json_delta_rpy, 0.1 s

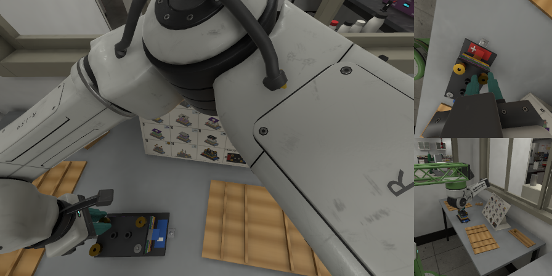R 507 467 105, 0 0 -100, 77 64 0, 23. Base. Camera 511 197 523, 52 2 -85, 3 -100 0

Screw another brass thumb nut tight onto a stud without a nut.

{"arm": {"rotation": {"roll": 0.0, "pitch": 0.0, "yaw": -0.2}, "grip": 0.41}}
